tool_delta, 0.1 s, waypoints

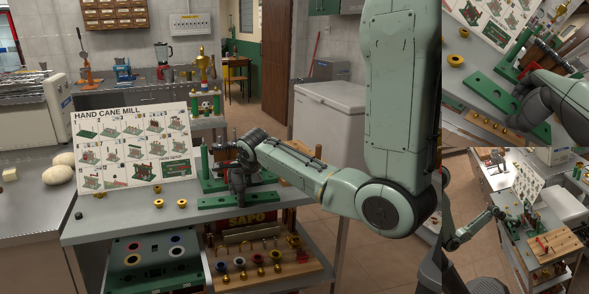R 31 521 813, 0 100 0, -16 0 99, 44, tips 20 26 148, 30 92 150, 8 87 150, -13 49 76. Camera 515, -2 39 92, 100 5 0

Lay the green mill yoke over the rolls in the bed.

R500500500499500499481t502529492i499488498m499483494r500500496
